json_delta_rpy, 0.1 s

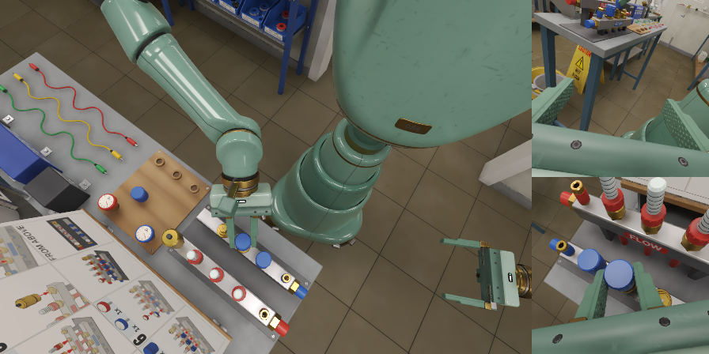R 402 -248 112, 64 21 -74, 31 -95 0, 32. L 327 215 54, 7 -97 -21, -99 -8 6, 110. Base. Camera 485 -210 673, -38 -5 -92, -26 96 6

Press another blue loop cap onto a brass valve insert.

{"right": {"position": {"x": -0.2, "y": 0.2, "z": -6.0}, "grip": 0.00}}
